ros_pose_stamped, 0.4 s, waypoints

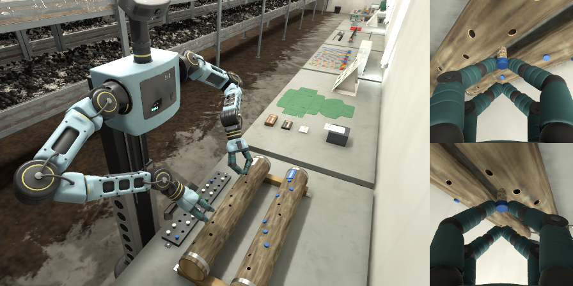R 410 -166 187, 56 39 -73, -78 54 -31, 10, tips 19 -12 130, 19 14 130, -19 6 130, -19 -6 130. L 428 94 194, 48 -35 -81, 70 71 10, 10, tips 19 14 130, 19 -12 131, -19 -4 131, -19 7 131. Base. Camera 720 -733 898, -38 74 -55, 88 47 3
right_pose: {position: {x: 0.4102, y: -0.1661, z: 0.1875}, orientation: {x: -0.480, y: 0.797, z: 0.023, w: 0.366}}
right_gripper: {position: 0.0101}
right_thumb: {thumb_x: 0.0191, thumb_y: -0.0123, thumb_z: 0.1304}
right_index: {index_x: 0.0186, index_y: 0.0140, index_z: 0.1303}
right_middle: {middle_x: -0.0186, middle_y: 0.0059, middle_z: 0.1301}
right_ring: {ring_x: -0.0186, ring_y: -0.0055, ring_z: 0.1301}
left_pose: {position: {x: 0.4275, y: 0.0936, z: 0.1942}, orientation: {x: 0.376, y: 0.873, z: -0.071, w: 0.303}}
left_gripper: {position: 0.0100}
left_thumb: {thumb_x: 0.0186, thumb_y: 0.0140, thumb_z: 0.1303}
left_index: {index_x: 0.0186, index_y: -0.0122, index_z: 0.1305}
left_middle: {middle_x: -0.0186, middle_y: -0.0041, middle_z: 0.1306}
left_ring: {ring_x: -0.0186, ring_y: 0.0071, ring_z: 0.1305}
base: {forward: 0.0000, left: 0.0000, turn_left: 0.000}

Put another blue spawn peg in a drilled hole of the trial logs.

right_pose: {position: {x: 0.5205, y: -0.1798, z: 0.1676}, orientation: {x: -0.549, y: 0.701, z: -0.041, w: 0.454}}
right_gripper: {position: 0.0000}
right_thumb: {thumb_x: 0.0191, thumb_y: -0.0044, thumb_z: 0.1276}
right_index: {index_x: 0.0186, index_y: 0.0020, index_z: 0.1258}
right_middle: {middle_x: -0.0186, middle_y: -0.0048, middle_z: 0.1251}
right_ring: {ring_x: -0.0186, ring_y: 0.0052, ring_z: 0.1251}
left_pose: {position: {x: 0.5532, y: 0.0595, z: 0.1872}, orientation: {x: 0.378, y: 0.853, z: -0.046, w: 0.356}}
left_gripper: {position: 0.0000}
left_thumb: {thumb_x: 0.0186, thumb_y: 0.0068, thumb_z: 0.1277}
left_index: {index_x: 0.0186, index_y: 0.0010, index_z: 0.1250}
left_middle: {middle_x: -0.0186, middle_y: 0.0081, middle_z: 0.1247}
left_ring: {ring_x: -0.0186, ring_y: -0.0054, ring_z: 0.1249}
base: {forward: 0.0001, left: 0.0000, turn_left: 0.000}
